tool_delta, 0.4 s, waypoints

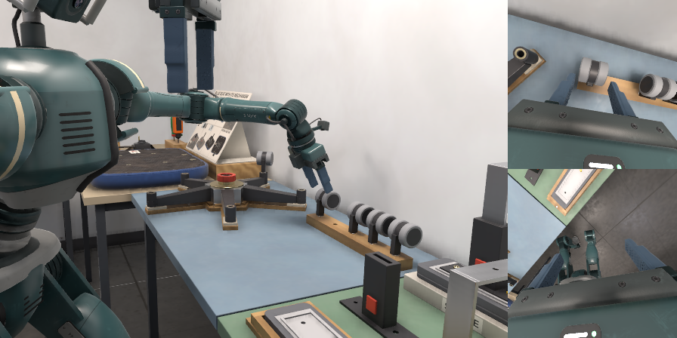R -71 6 543, 0 100 0, -13 0 -99, 110. L 176 281 1177, 40 90 18, 42 0 -91, 59. Base. Camera 391, 0 20 98, 100 -1 0

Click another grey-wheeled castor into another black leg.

R500500500 L499499548499500502499 B500500500
